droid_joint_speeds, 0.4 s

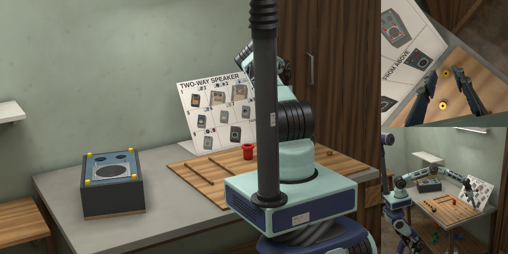R joints 12 70 -45 56 53 50 -20, 671 -398 63, 28 -19 -94, -57 -82 0, 41. Torso joints 355. Base. Camera -1165 812 796, 87 -39 -31, -43 -90 -7

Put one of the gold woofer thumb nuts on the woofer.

[0.01, 0.04, 0.03, -0.01, 0.01, -0.04, -0.01, 0.70, 0.000, 0.000, 0.000, 0.000]
